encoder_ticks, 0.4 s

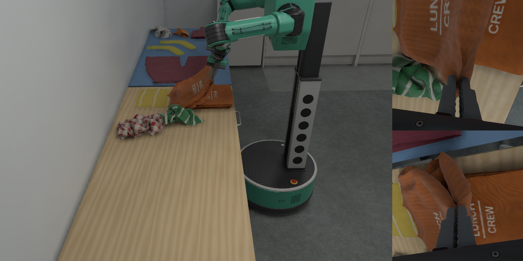R joints 69 47 -97 127 48 -79 -4, 464 -174 993, 27 0 -96, -96 1 -27, 3. L joints 91 23 -121 121 -123 67 19, 463 64 992, 28 -1 -96, -96 0 -28, 6. Torso joints 807. Base. Camera 492 1949 1896, 3 -82 -57, -100 -2 -3
2828,2587,947,3488,2600,1146,1997,3,3084,2313,671,3422,644,2814,2259,6,807,0,0,2048

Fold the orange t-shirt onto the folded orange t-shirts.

2775,2599,915,3533,2491,1143,2053,0,3041,2284,638,3461,542,2856,2359,7,805,0,0,2048
